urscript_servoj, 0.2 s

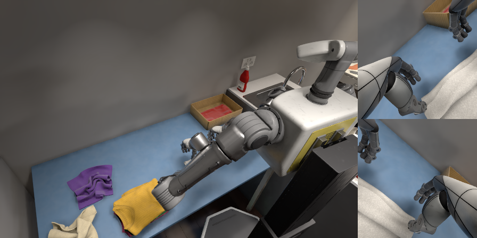R joints 55 22 -103 110 12 -79 106, 449 56 88, -7 -2 -100, 97 23 -7, 50, tips 13 18 134, 25 84 135, 7 85 135, -12 84 131. L joints 2 50 -53 126 -2 -70 68, 417 245 88, -7 0 -100, -100 0 7, 51, tips 13 -18 134, 25 -84 135, 7 -85 136, -11 -85 131. Torso joints 907. Base. Camera -290 688 1081, 68 -33 -66, -40 -92 5
servoj([0.9579, 0.3890, -1.8004, 1.9163, 0.2174, -1.3804, 1.8464]) # right
rq_move(131) # right
set_thumb([0.013, 0.018, 0.134]) # right
set_index([0.025, 0.084, 0.135]) # right
set_middle([0.007, 0.085, 0.135]) # right
set_ring([-0.012, 0.084, 0.131]) # right
servoj([0.0332, 0.8649, -0.9324, 2.1978, -0.0337, -1.2252, 1.1937]) # left
rq_move(131) # left
set_thumb([0.013, -0.018, 0.134]) # left
set_index([0.025, -0.084, 0.135]) # left
set_middle([0.007, -0.085, 0.136]) # left
set_ring([-0.011, -0.085, 0.131]) # left
set_torso([0.907])
set_base([0.000, 0.000, 0.0000])

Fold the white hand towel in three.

servoj([0.9537, 0.3804, -1.7990, 1.9092, 0.2184, -1.3879, 1.8517]) # right
rq_move(147) # right
set_thumb([0.013, 0.020, 0.134]) # right
set_index([0.025, 0.083, 0.135]) # right
set_middle([0.007, 0.083, 0.135]) # right
set_ring([-0.012, 0.083, 0.131]) # right
servoj([0.0278, 0.8605, -0.9261, 2.1943, -0.0301, -1.2265, 1.2046]) # left
rq_move(147) # left
set_thumb([0.013, -0.020, 0.134]) # left
set_index([0.025, -0.083, 0.135]) # left
set_middle([0.007, -0.083, 0.136]) # left
set_ring([-0.011, -0.084, 0.131]) # left
set_base([0.000, 0.000, 0.0001])
